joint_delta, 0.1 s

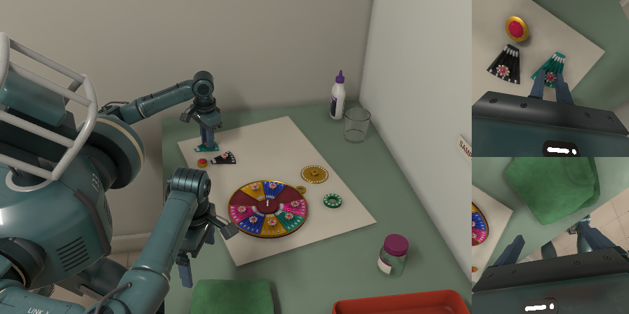R joints 104 8 -83 100 -75 97 -86, 349 45 153, 0 0 -100, 0 -100 0, 110. L joints -57 47 79 111 74 -111 -147, 140 593 27, 0 -1 -100, -82 57 -1, 21. Torso joints 150. Base. Camera 672 -567 963, -28 73 -62, 94 33 -3

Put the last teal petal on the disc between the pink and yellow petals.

L500503508500504492502497 B500500500
